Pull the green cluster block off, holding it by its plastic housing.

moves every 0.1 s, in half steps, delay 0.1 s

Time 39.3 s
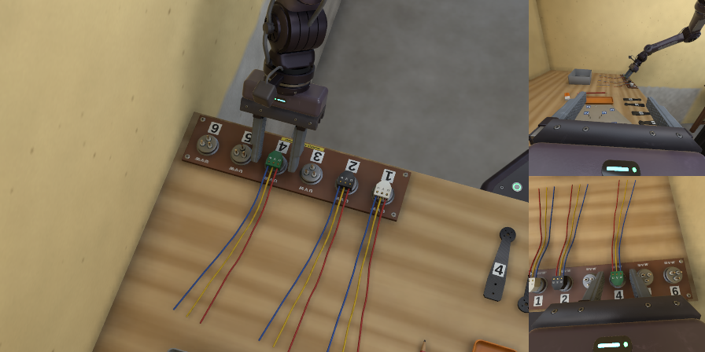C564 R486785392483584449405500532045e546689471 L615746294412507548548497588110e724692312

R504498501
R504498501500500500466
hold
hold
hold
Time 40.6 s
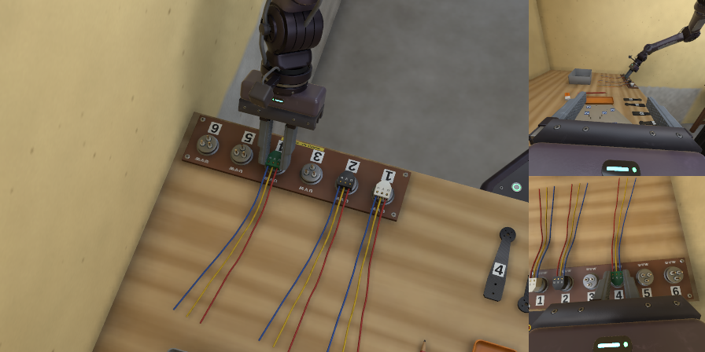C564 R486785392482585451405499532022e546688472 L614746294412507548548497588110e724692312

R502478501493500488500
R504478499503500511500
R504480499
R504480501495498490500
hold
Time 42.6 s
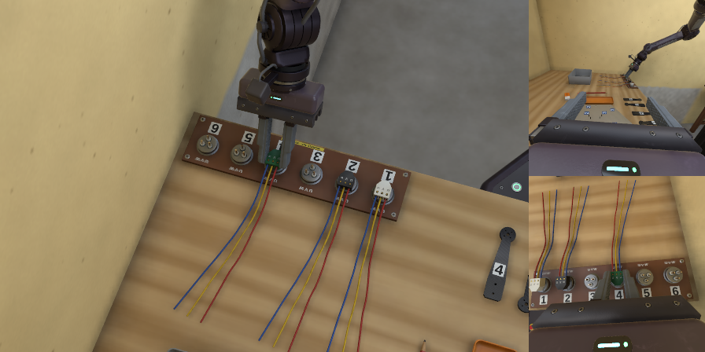C564 R485784392485585449405503533022e544685472 L615746294412507548548497588110e724691312

hold
hold
hold
hold
hold
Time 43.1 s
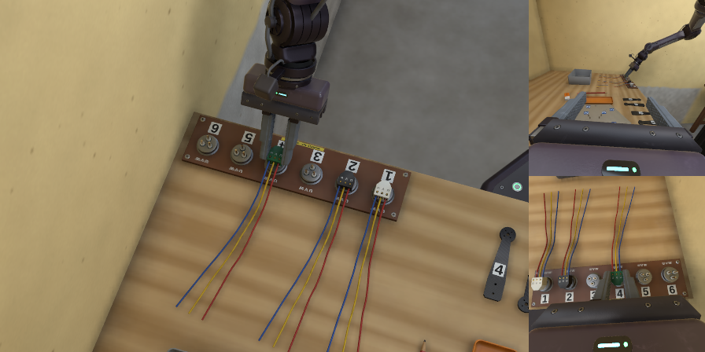C564 R486782392482584449405500532022e544685473 L616746294412507548548497588110e724692312

hold
R502488499
R502480494
R496484484
R491492474e483506487
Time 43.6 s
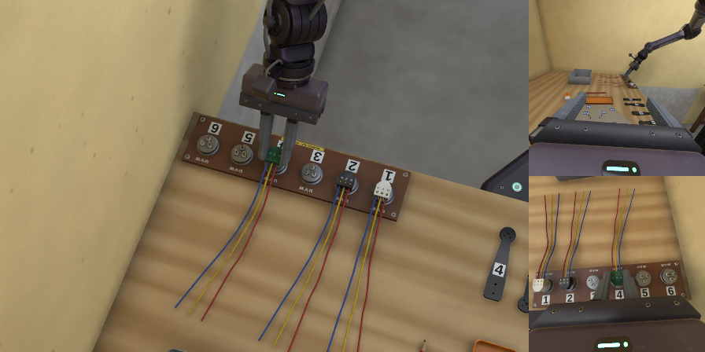C564 R486780391483584449405500532022e544684473 L615746294412507548548497588110e723692312

R491502468e481516480
R486510471e505554476
R488516471e532596468
R497526474e539600459
R499530481e529576459
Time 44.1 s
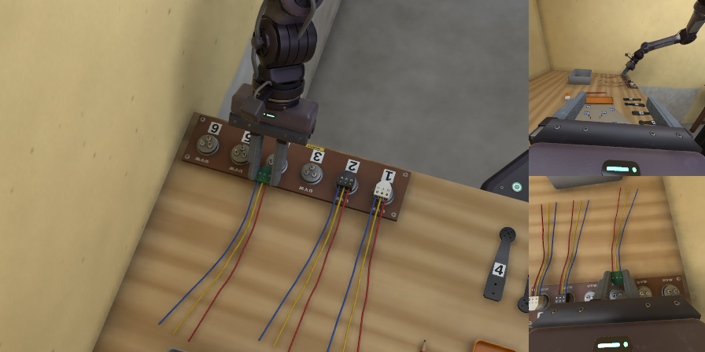C564 R482782383482584449405500533022e545696467 L615746294412507548548497588110e724692312

R501526490e520550466
R502520494e513532477
R501514498e506518485
R502508501e502510492
R501502502
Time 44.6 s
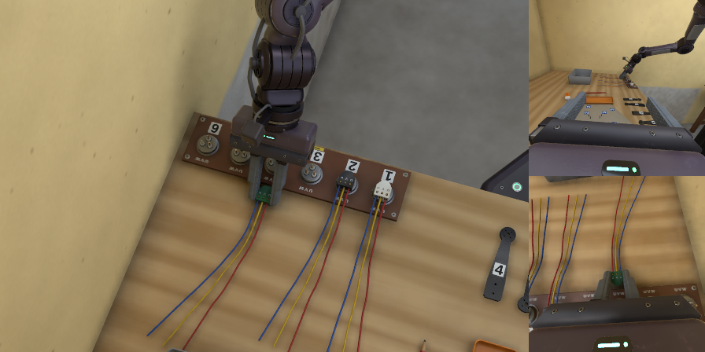C564 R482789379483584449405500532022e550709459 L615746294412507548547497588110e724692312

hold
hold
R503500503500500500524
hold
hold
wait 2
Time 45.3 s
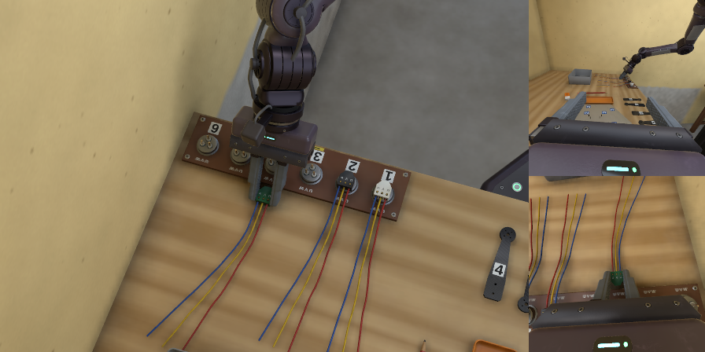C564 R482789379482584449405500532022e551710459 L615746294412507548548497588110e724692312

hold
hold
hold
R499494502
R500480506e490482512
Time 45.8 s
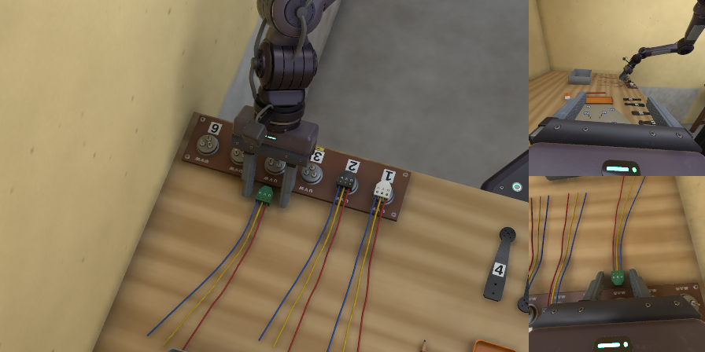C564 R482790380483584449405500532045e551710459 L615746294412507548548497588110e724692312

R503458511e485460529
R510432524e487442542
R514416536e493428552
R519410543e498416556
R519418543e502416549
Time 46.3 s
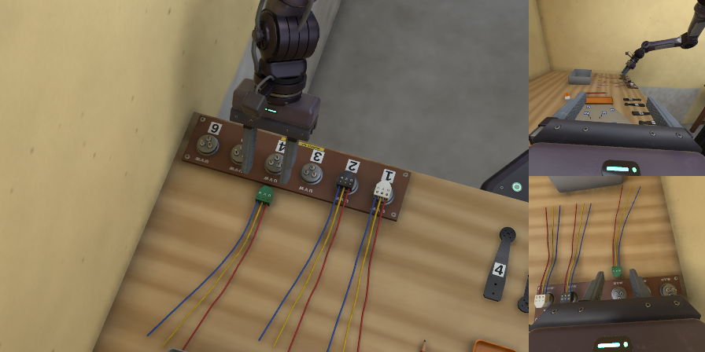C564 R483776385482584449405500533046e549697469 L615746294412507548548497588110e724692312

R515438534e504430535
R510460522e504456520
R503480509
R501494504
hold
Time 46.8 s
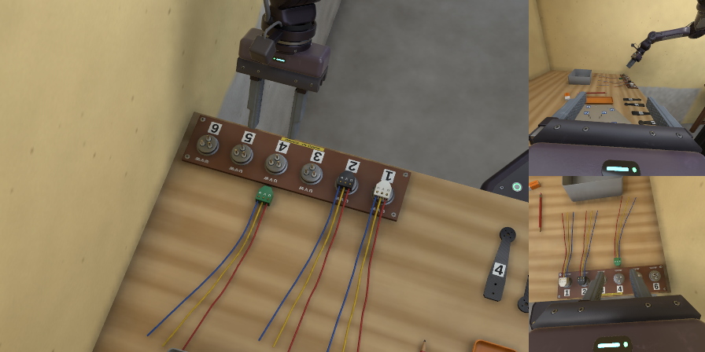C564 R486762393483584449405500532046e551682477 L615746294412507548548497588110e724692312

hold
hold
hold
hold
hold
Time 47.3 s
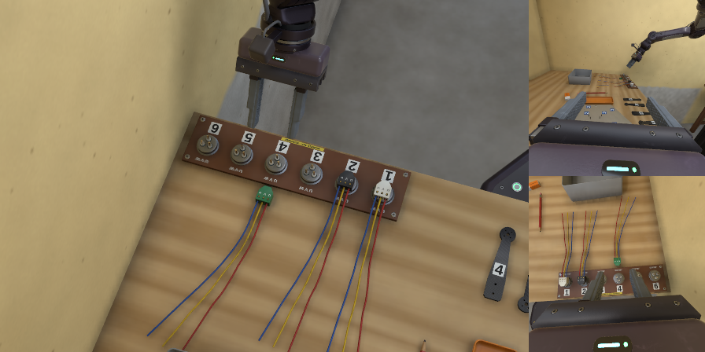C564 R486762393483584449405500532046e551682477 L615746294412507548548497588110e724692312

hold
hold
hold
hold
hold
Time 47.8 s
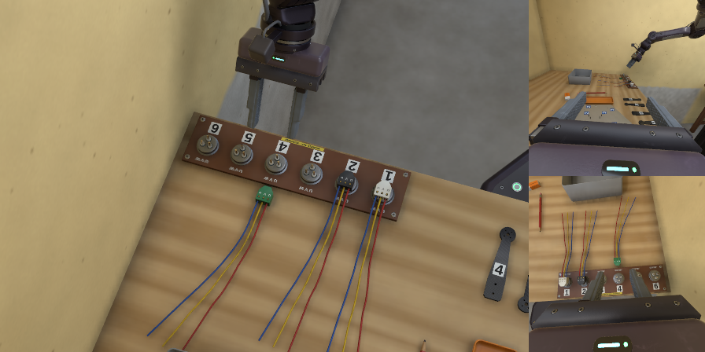C564 R486762393483584449405500532046e551682477 L615746294412507548548497588110e724692312

done
